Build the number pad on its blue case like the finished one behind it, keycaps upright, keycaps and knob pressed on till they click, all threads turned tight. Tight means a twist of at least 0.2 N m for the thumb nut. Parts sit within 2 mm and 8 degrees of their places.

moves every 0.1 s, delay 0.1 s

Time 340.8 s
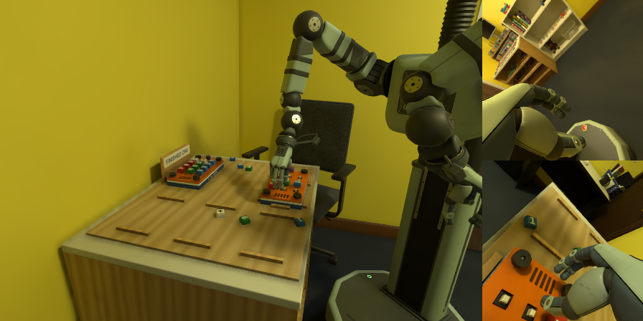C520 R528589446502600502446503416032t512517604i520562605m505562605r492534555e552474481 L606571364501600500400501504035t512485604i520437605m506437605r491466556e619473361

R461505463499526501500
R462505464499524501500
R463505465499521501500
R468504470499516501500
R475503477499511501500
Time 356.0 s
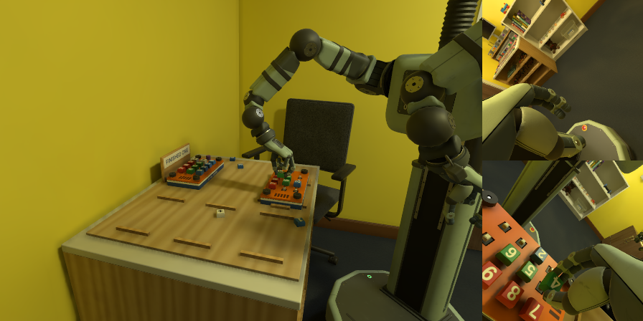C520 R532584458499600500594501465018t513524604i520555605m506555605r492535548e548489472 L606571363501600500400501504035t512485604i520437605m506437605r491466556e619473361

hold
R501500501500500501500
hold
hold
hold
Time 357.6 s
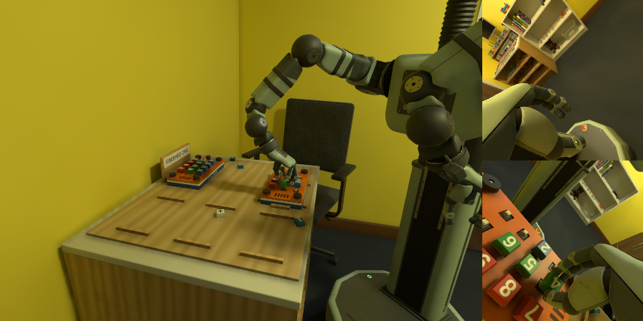C520 R533590455496600501595504470018t513524604i520555605m506555605r492536547e549492467 L606571364501600500400501504035t512485604i520437605m506437605r491466556e619473361

R502504501
R502504501
R501505501
R501504500
hold
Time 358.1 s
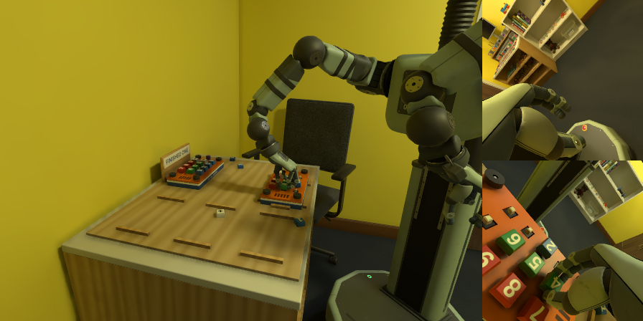C520 R533593456494600503595506471018t513524604i520555605m506555605r492536547e549493465 L606571364501600500400501504035t512485604i520437605m506437605r491466556e619473361

hold
R501499500
hold
R501500501
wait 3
R502505500499501501500t502522491i498488496m499489495
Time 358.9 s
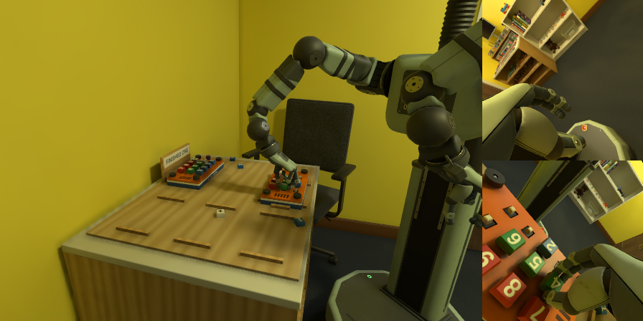C520 R533593456494600503595506471018t513524604i520555605m506555605r492536547e549493465 L606571364501600500400501504035t512485604i520437605m506437605r491466556e619473361

R503510500t503528488i498485495m499486494
R502512501t503529487
R501512501t504530487
R501511501
R501509501
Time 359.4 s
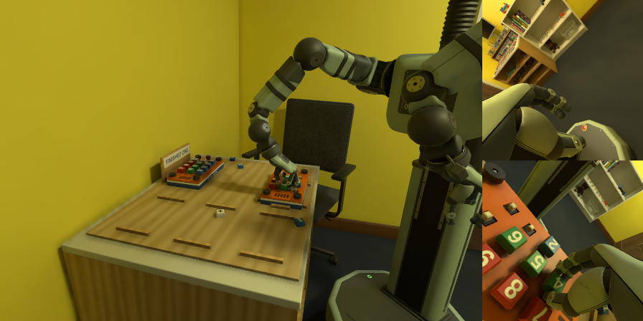C520 R533594456493600502595507470018t512523604i520553605m505553603r492536547e549494465 L607571364500600500400500504035t512485604i520437605m506437605r491466556e619473361

R501503501
R501498501
hold
R501499501
hold
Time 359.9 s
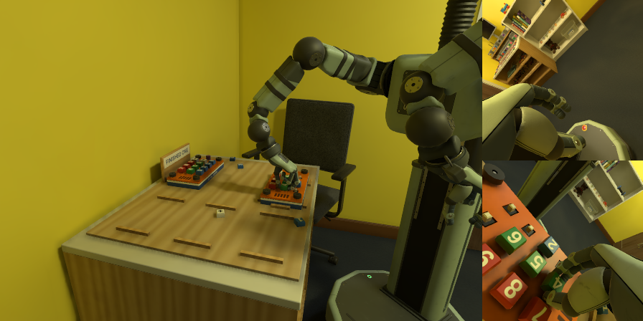C520 R533594456494600502595506470018t513523604i520554605m505554604r492536547e549494465 L606571364501600500400501504035t512485604i520437605m506437605r491466556e619473361

hold
Rt502523492i499489496m499490496
R502499500t501508498i500496499m500496499
Rt500499500i500501500m501500500
Rm500501500
Ri500501500
R501498500t500501500i500501500m500502500
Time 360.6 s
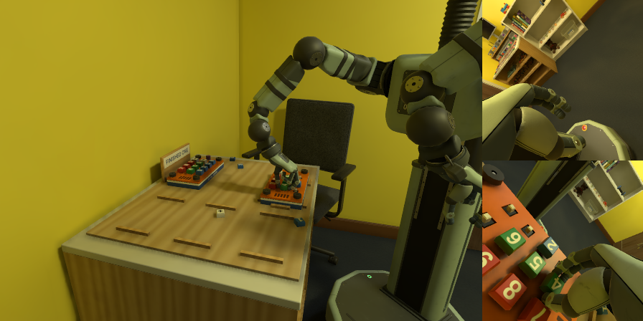C520 R534594456494600502595506470022t512520605i520555605m505555604r492536547e550493465 L606571364501600500400501504035t512485604i520437605m506437605r491466556e619473361

R501496500t500498499i500503500m500504500
R501494500t500495499i500506500m500507500r500499502
R501492501t500496500m500505501r500499504
R501489501i500504500r500498505
R501485500t500500501r500499505
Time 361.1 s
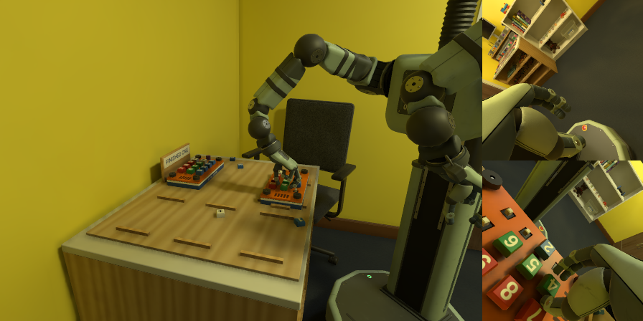C520 R534591456494600502595507470032t512516604i520561605m505561605r492535550e550492465 L606571364501600500400501504035t512485604i520437605m506437605r491466556e619473361

R501484498r500500504
R502490484499496500500
R504498468499490499500r500500502
R505502454500482498500
R506503446500476497500
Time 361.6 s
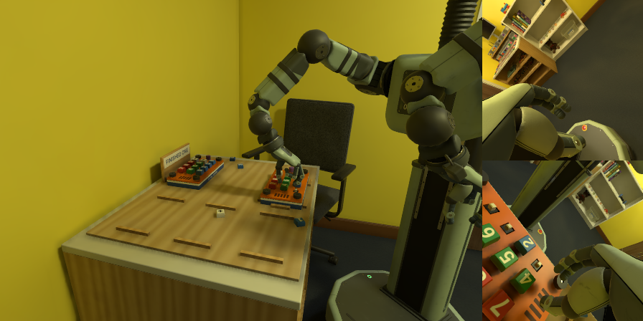C520 R534586446494600501598506480033t512516605i520562605m505561605r492534555e552489463 L606571364501600500400501504035t512485604i520437605m506437605r491466556e619473361

R507504443499474497500
R507505446499475497500
R505510456499482498500
R502513470500489499500
R502509485
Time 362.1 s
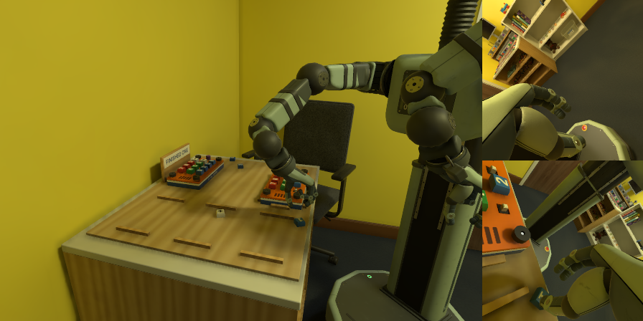C520 R537591418500600500598500522032t512516605i520562605m505561605r492534556e551511456 L606571363501600500400501504035t512485604i520437605m506437605r491466556e619473361

R502502496
hold
hold
hold
hold
R501506501499499500500
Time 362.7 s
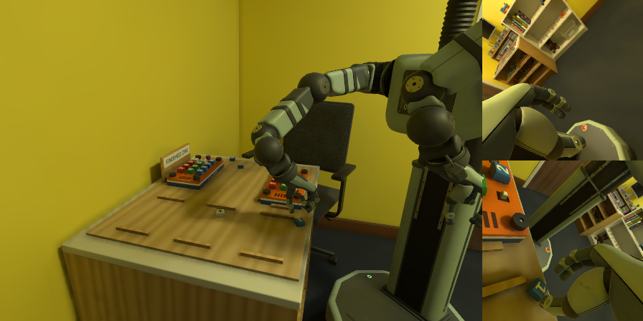C520 R537592416500600500597500524032t512516605i520562605m505561605r492534556e552518455 L606571364501600500400501504035t512485604i520437605m506437605r491466556e619473361

R502513501
R502515501
R502514501
R502512501
R502510501
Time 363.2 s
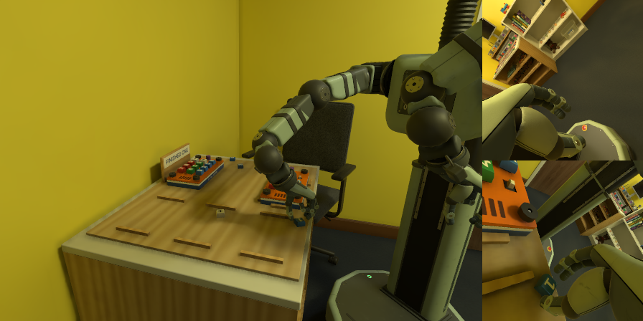C520 R538598416500600500597500525032t512516605i520562605m505561605r492534556e553523455 L606571363501600500400501504035t512485604i520437605m506437605r491466556e619473361

hold
hold
R501499502
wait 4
R502499502
hold
